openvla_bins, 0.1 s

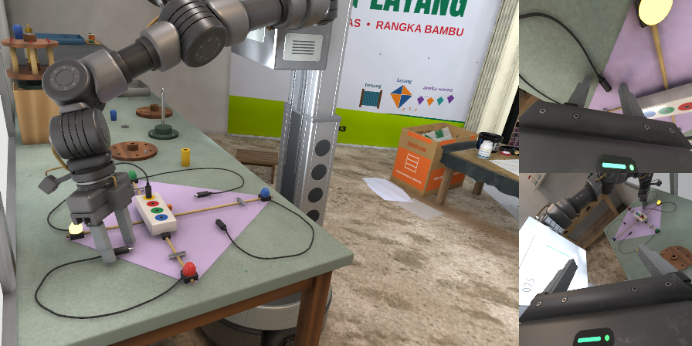R -233 -518 1140, 40 73 -56, -90 41 -11, 110. L -251 130 691, 17 93 34, 27 -37 89, 51. Camera 431, 8 -91 -40

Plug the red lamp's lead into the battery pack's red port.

128 128 128 128 128 128 255 128 128 128 127 129 126 25
